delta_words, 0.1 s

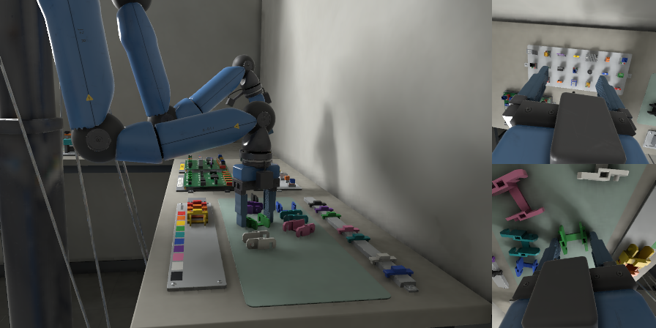R 26 264 803, 0 100 0, -88 0 -48, 59. L 75 96 1311, 38 91 18, 7 16 -98, 94. Base. Camera 278, 0 17 99, 100 -2 0

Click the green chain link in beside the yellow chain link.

R up 1 tipaway 0 close 40 L right 0 B500500500
